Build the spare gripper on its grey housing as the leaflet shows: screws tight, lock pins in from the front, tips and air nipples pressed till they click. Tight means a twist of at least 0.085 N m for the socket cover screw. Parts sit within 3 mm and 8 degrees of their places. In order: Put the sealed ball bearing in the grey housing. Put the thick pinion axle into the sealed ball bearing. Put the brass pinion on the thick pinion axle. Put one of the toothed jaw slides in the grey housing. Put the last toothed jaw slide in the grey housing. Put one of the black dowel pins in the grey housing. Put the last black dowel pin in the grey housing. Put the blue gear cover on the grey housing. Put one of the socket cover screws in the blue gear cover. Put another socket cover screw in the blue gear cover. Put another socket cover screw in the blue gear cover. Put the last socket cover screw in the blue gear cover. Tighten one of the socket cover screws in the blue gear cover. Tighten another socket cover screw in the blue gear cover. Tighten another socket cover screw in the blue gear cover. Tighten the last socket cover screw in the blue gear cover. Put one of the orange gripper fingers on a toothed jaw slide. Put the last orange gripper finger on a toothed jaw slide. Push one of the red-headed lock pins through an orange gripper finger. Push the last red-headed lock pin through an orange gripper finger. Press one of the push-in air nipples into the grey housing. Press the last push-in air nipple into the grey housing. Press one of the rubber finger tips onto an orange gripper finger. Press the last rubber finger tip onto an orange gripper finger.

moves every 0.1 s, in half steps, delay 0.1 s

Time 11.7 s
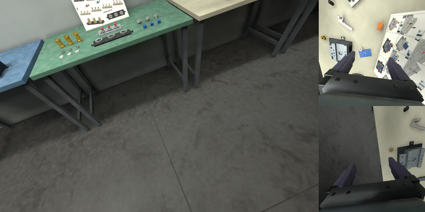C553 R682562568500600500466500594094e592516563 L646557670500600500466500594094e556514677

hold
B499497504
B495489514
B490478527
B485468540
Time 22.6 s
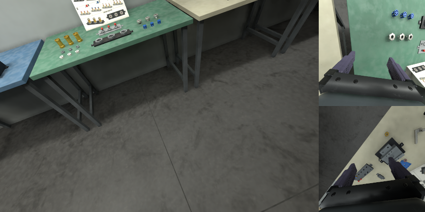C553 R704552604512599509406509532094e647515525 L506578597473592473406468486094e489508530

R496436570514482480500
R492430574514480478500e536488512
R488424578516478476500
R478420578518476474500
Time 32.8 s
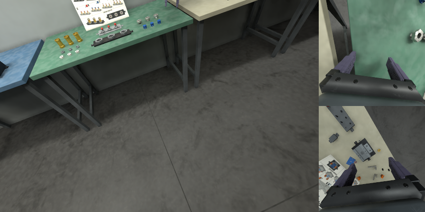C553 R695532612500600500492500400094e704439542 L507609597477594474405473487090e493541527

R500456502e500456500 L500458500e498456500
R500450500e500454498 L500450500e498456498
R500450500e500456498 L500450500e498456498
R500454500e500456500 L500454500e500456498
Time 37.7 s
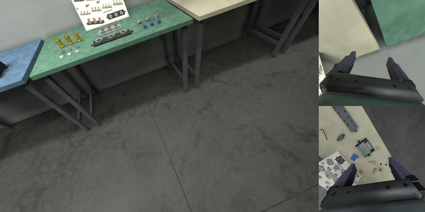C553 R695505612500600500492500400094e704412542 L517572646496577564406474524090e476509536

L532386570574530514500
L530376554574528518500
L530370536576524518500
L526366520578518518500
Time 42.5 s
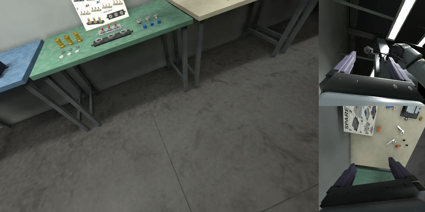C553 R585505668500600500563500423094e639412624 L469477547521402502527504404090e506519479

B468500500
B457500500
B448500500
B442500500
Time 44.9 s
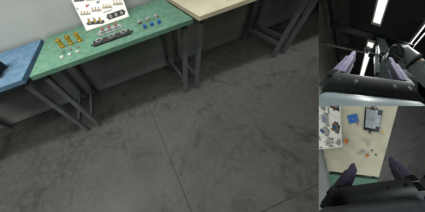C553 R648506612500600500563500422094e699412567 L532477492522402502526504404090e565519422

B500438500
B500443500
B500449500
B500456499
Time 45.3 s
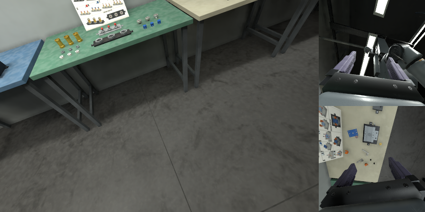C553 R674505621500600500563500422094e725412576 L558477501521402502526504403090e591519431

B500465499
B500476500
B500487500
hold
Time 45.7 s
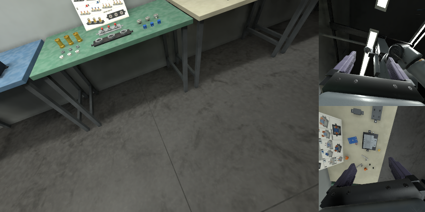C553 R687505626500600500563500422094e740412581 L571477505521402502526504403090e606519437

hold
hold
hold
hold
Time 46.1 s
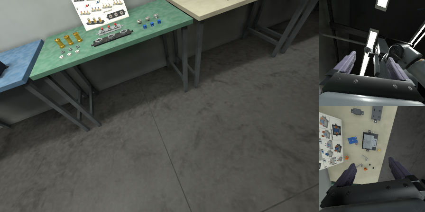C553 R687506626500600500563500422094e741412581 L571477505522402502526504403090e607519437

R500502500 L500502500
R500508500e500508500 L500508500e500508500
R500516500e500516500 L500516500e498516500
R500524500e500526500 L500524500e498526498
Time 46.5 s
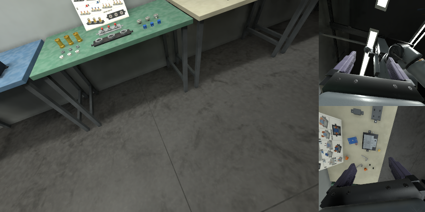C553 R687507626500600500563500422094e741413581 L571478506522402502526504403090e607519437

R500532500e500532500 L500532500e498534498
R500540500e500540500 L500540500e502540500
R500548500e500544502 L500548500e510542506
R500552500e500546502 L500552500e518542510
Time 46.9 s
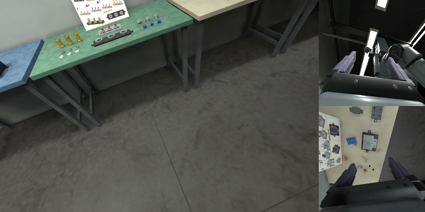C553 R687515626500600500563500422094e741420581 L571486506522402502526504403090e608526437

R500546500e500544500 L500546500e508542504
R500542500e500542500 L500542500e502542500
R500540500e500540500 L500540500e502540500
R500538500e500540500 L500538500e500540500
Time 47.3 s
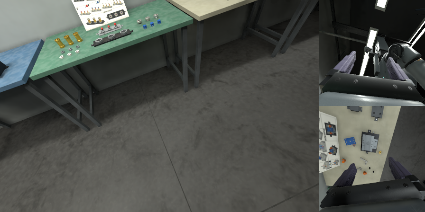C553 R687525626500600500563500422094e741429581 L571497506522402502526504403090e610535439

R500540500e500540500 L500540500e500540500
R500540500e500540500 L500540500e498540498
R500540500e500540500 L500540500e500540500
R500538500e500540500 L500540500e500540500
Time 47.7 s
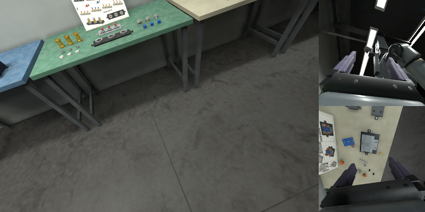C553 R687534626500600500563500422094e741438581 L571505506522402502526504403090e610544439

R500538500e500540500 L500538500e498540498
R500538500e500538498 L500538500e496540496
R500540500e500540500 L500540500e500540500
R500540500e500540500 L500540500e500540500
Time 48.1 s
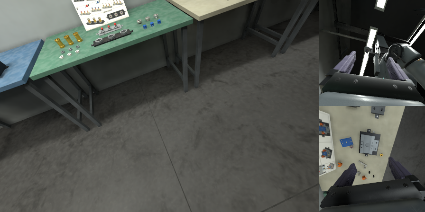C553 R687543626500600500563500422094e741447581 L571514506522402502526504403090e610553439

R500542500e500540500 L500540500e502540500
R500538500e500540500 L500538500e500540500
R500538500e500540500 L500540500e500540500
R500540500e500540500 L500540500e500540500
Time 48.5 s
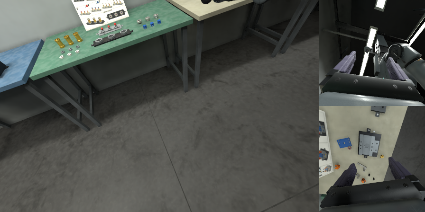C553 R687551626500600500563500422094e741456581 L571523506522402502526504403090e610562439

R500540500e500540500 L500540500e500540500
R500538500e500538500 L500538500e498540498
R500538500e500538500 L500538500e498540498
R500538500e500540500 L500538500e498540498
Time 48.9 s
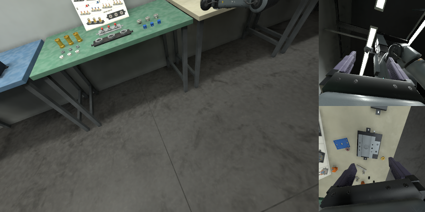C553 R687560626500600500563500422094e741465581 L571532506522402502526504403090e610571439

R500542500e500542500 L500540500e502540500
R500542500e500540500 L500540500e502540500
R500538500e500538498 L500538500e498540498
R500530500e502534498 L500532500e486540492
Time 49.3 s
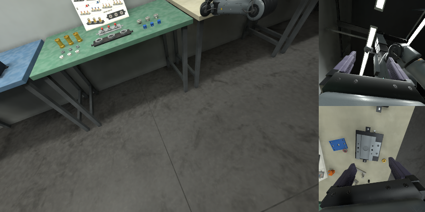C553 R687569626500600500563500422094e741474581 L571540506522402502526504403090e610579439

R500522500e502528498 L500522500e482534488
R500514500e500518498 L500514500e490520494
L500506500
L500502500
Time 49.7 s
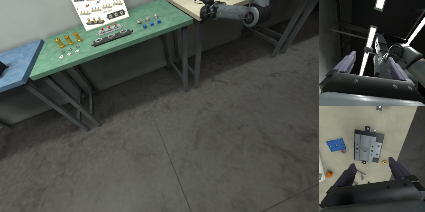C553 R687573626500600500563500422094e741480581 L571545505522402502526504403090e607586437

hold
hold
hold
R498488504500500500460
R492476512502500498460
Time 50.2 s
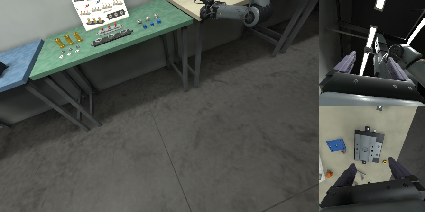C553 R687573626500600500563500422094e741480581 L571545505522402502526504403090e607586437

R480476532506500492460
R468488552510500488500
R460514566512500486500
R458538572512500484460
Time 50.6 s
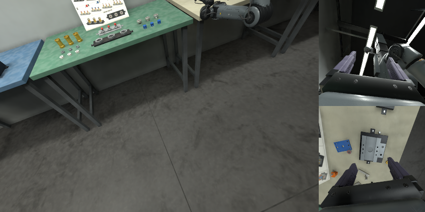C553 R683569632505600504563500422082e733477583 L571545505521402502526504403090e607586437

R458556570512500484471
R460566566512500486500
R464576560512498488500
R468580554510498490500
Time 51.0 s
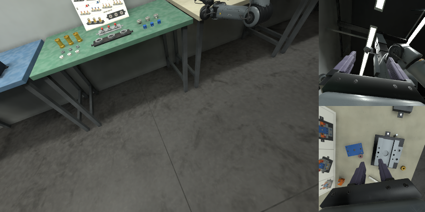C553 R674580648516598512563499422038e710486588 L571545506521402502526504403090e607586437

R474580542508500492500e426586502
R480578534508500494500e438588496
R488568524504500496500e448576490 Le496502498
R494556516502500498500e458564488
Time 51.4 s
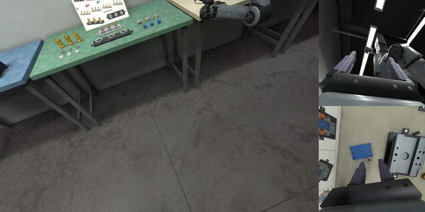C553 R668597657522596517563500422038e692504588 L571545505522402502526504403090e608586438

R496540510e472548488
R498524504e484532494
R500512502e496516496
R502508502e498506498
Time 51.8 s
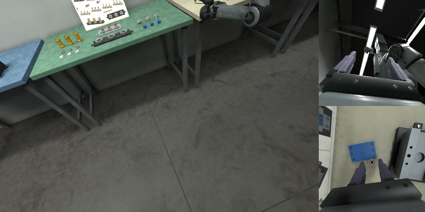C553 R667606659523596518563500422038e685515586 L571545505522402502526504403090e607586437

R500502502
hold
hold
hold
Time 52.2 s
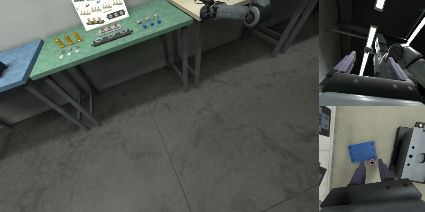C553 R667607659523596518563500422038e685515586 L571545505522402502526504403090e608586437

R502512500
R502524500
R500528500
R498522500
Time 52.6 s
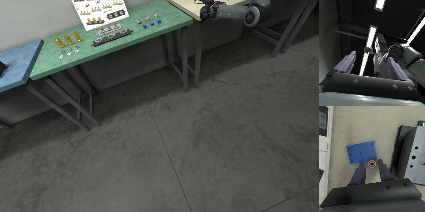C553 R667610660523596518563500422038e684518585 L571545505522402502526504403090e608586437

R498512500
R500506500
hold
hold
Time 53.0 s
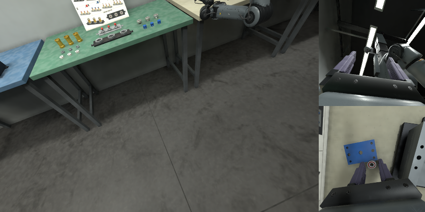C553 R667612660523596518563500422038e682521584 L571545505522402502526504403090e607586437

hold
hold
R500500500500500500462
hold
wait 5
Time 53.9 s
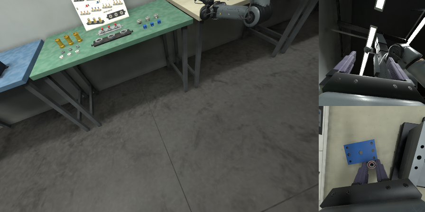C553 R667612660523596518563500422025e682521584 L571545505522402502526504403090e608586437

hold
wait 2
R500484500
R502470498500496500500
R508456496498484502500
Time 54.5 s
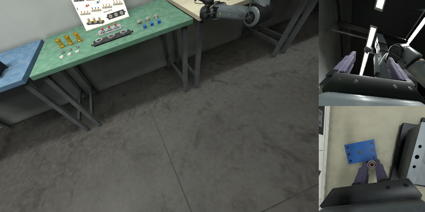C553 R667610659523596518563500423025e682520584 L571545505522402502526503403090e608586437

R512448488496472504500
R518444480494454506500
R520448470490440508500
R524460462486434508500
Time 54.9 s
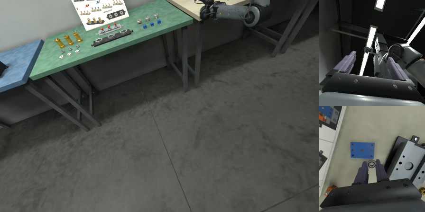C553 R670599656514597521582500443025e701505590 L571545506522402502526504403090e607586437

R526472460486434506500
R528484460486432504500
R530490460486432502500e560484492
R532498458486432500500e556502492
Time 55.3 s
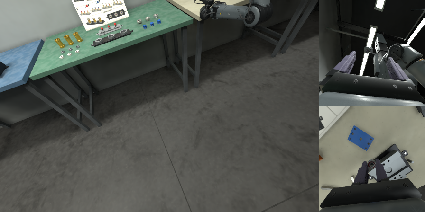C553 R676593648502599514600500491025e720494590 L571545505522402502526503403090e607586437

R532504458486432498500e546502492
R532512460486436496500e530500494
R530520464488442496500e524510496
R526526470490454496500e518516498
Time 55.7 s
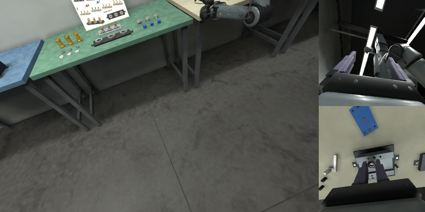C553 R683595639499600504592499539025e730494588 L571545505522402502526504403090e607586437

R518528476494468496500
R512524486496484498500
R506518494
R502510498
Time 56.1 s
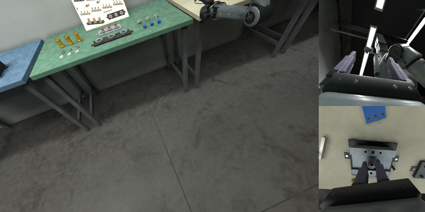C553 R687600634500600500582500557025e733497588 L571545505522402502526504403090e608586437

R500506500
R500502500
hold
hold
hold
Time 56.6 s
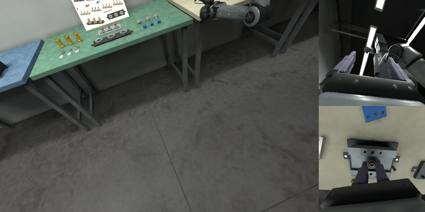C553 R687601634500600500582500557025e733498588 L571545505522402502526504403090e608586437

hold
hold
R498500500
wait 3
R500504500
R502508500
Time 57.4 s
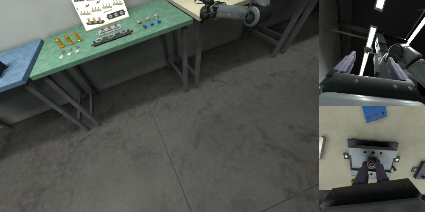C553 R686601634500600500582500557025e733498588 L571545505522402502526504403090e608586437

R500508500502508500500
R500506500502518500500
R500504500500526500500
R500504500500532500500
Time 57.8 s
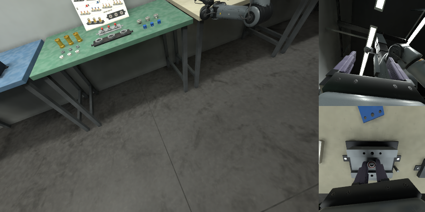C553 R686603634500600501587499549025e733499588 L571545505522402502526504403090e608586437

R500502500500534500500
R500502498500534500500
R500502498500532500500
R500502500500530500500
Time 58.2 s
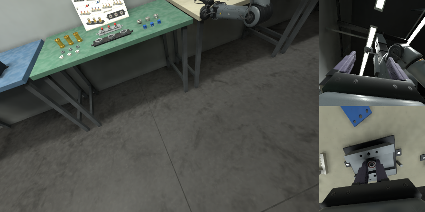C553 R686603634500600501597499525025e734501588 L571545505522402502526504403090e608586437

R500502500500526502500
R500504500500518502500
R500502500500508500500
hold
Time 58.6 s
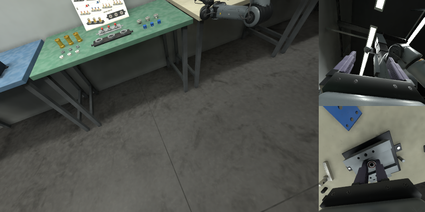C553 R686604634500600501600500509025e735503588 L571545505522402502526504403090e608586437

hold
R500500500500500500510
R500500500500502500509
hold
R500500500500500500500
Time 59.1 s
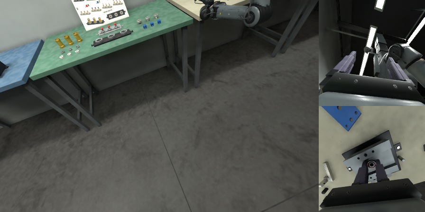C553 R686604634500600500600500508025e734503588 L571545505522402502526504403090e608586437

hold
hold
hold
R500496500
R500492500
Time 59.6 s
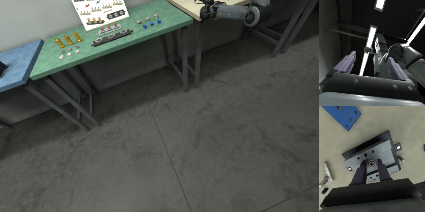C553 R686604634500600500600500508034e734503588 L571545505522402502526504403090e608586437

hold
hold
hold
R500484500500500500489
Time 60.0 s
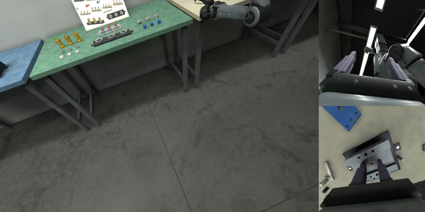C553 R686603634500600500600500508034e735502588 L571545505522402502526504403090e608586437

R502468500500502500500
R508450500500514500500
R514440500500530500500e516470492
R526432500500552500500e524466488
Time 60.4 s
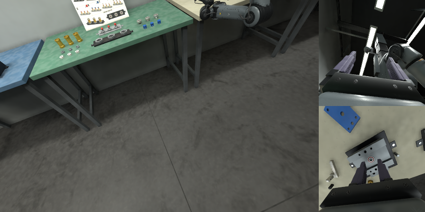C553 R687594634500600501600500500031e737499587 L571545505522402502526504403090e608586437

R538434498498570500500e532468484
R548454498498584500500e536476482
R554482498500592500500e540494482
R554514496500592500500e538506484
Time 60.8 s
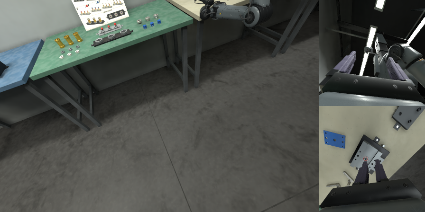C553 R696583634500600501585500447023e744492584 L571545506522402502526504403090e607586437

R550538496500584500500e530514488
R540554498500568500500e520524494
R530564500500548500500
R518560500500528500500
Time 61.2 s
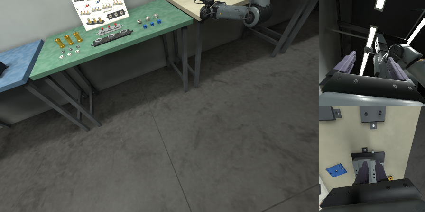C553 R706592634500600500542500409023e751496581 L571545505522402502526504403090e607586437

R512552500500512500500
R506536500
R502524500
R500512500500500500500
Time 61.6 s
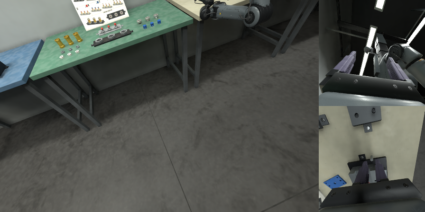C553 R709602633500600500534500406023e751501581 L571545505522402502526504403090e607586437

R500504500
hold
hold
R500510500
R502518500
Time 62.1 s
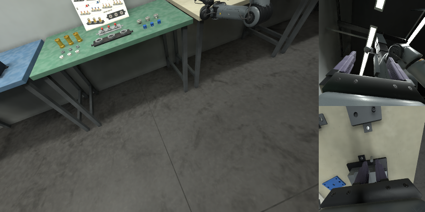C553 R709603634500600500534500406023e751502582 L571545505522402502526504403090e607586437

R502524500
R500524500
R500518500
R500512500
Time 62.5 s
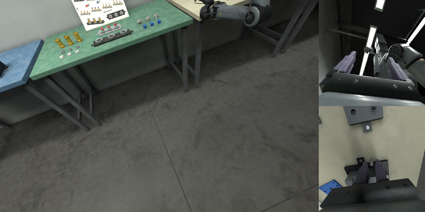C553 R709608633500600500534500406023e750505582 L571545505522402502526504403090e607586437

R500508500
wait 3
R500500500500500500478
hold
hold
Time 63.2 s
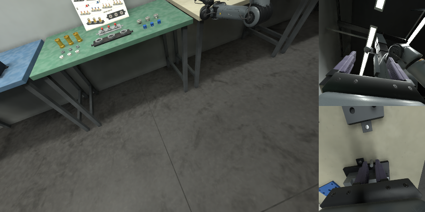C553 R709610633500600500534500406023e749506582 L571545505522402502526504403090e607586437

hold
hold
hold
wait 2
R500486500
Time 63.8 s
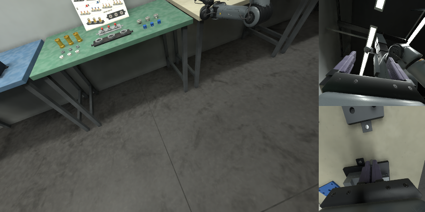C553 R709610633500600500534500406009e749506582 L571545505522402502526504403090e607586437

R498470500500498500500
R494452502500486500500
R490442500500470500500
R484438500500452500500
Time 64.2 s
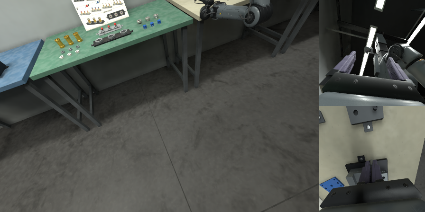C553 R708604633500600500538500408009e750503582 L571545505522402502526504403090e607586437

R478442500500438500500
R474452500500432500500
R472464500500432498500
R472476500498430498500
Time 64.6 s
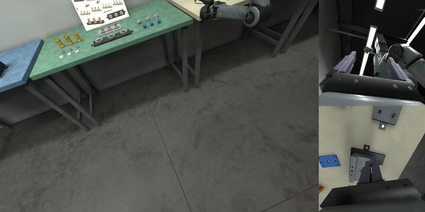C553 R704591634500600501574501432009e750496581 L571545505522402502526504403090e607586437

R472484500498430500500e474476508
R470490502500430500500
R470496500500430500500
R470504500500430500500
